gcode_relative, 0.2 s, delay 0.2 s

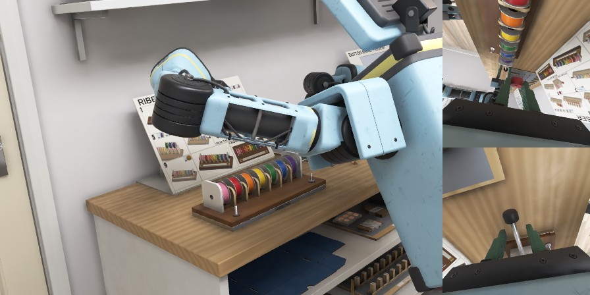R 492 36 58, -6 20 -98, -97 -25 1, 42. L 469 289 217, 20 -68 -71, 96 27 0, 23. Base. Camera -693 900 523, 86 -42 -28, -46 -89 -8

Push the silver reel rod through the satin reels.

T1 G91 G1 X2.1 Y-10.6 Z-0.5
T2 G91 G1 X0.0 Y0.0 Z0.0 A0.0 B0.0 C0.0 S12.1
